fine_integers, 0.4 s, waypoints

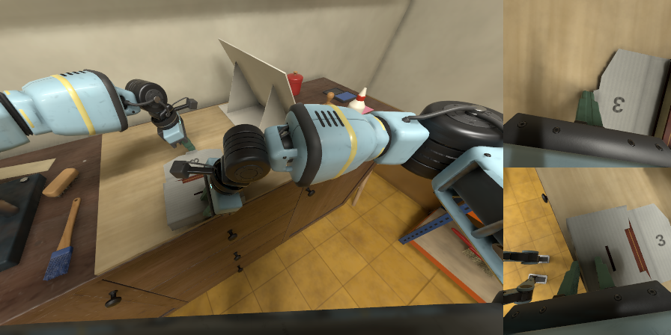R 418 99 54, 9 48 -87, 93 26 24, 29. L 656 192 32, 17 -23 -96, -94 -33 -9, 0. Base. Head -2 48. Camera 206 -3 419, 67 -2 -74, -4 -100 0
41755,9864,5448,-16571,-23237,-6706,2880,65608,19201,3157,24594,-17647,4217,0,0,0,0,-357,8365

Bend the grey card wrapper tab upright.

41778,9809,4338,-16671,-23203,-6339,2843,64743,19182,3124,26665,-16900,6173,3,-9,-6,0,-370,8363
